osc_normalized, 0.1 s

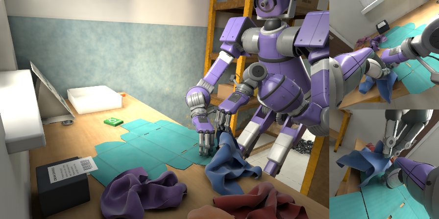R 523 87 756, 17 30 -94, 46 82 34, 0, tips 13 51 121, 22 46 124, 4 51 124, -13 51 122. L 462 92 844, 0 -10 -100, -100 -9 1, 0, tips 26 -47 122, 20 -60 125, 7 -45 124, -13 -49 121. Base. Camera 1036 560 1155, -53 -78 -33, -83 55 2

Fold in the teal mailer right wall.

[0.000, 0.000, 0.000, 0.000, 0.000, 0.000, 1.00, 0.000, 0.000, 0.000, 0.000, 0.000, 0.000, 0.000, 0.000, 0.000, 0.000, 0.000, 0.000, 0.003, 0.000, 0.009, 0.000, 0.000, 0.000, 1.00, 0.000, 0.000, 0.000, 0.000, 0.000, 0.000, 0.000, 0.000, 0.000, 0.000, 0.000, 0.000, 0.000, 0.000, 0.000]
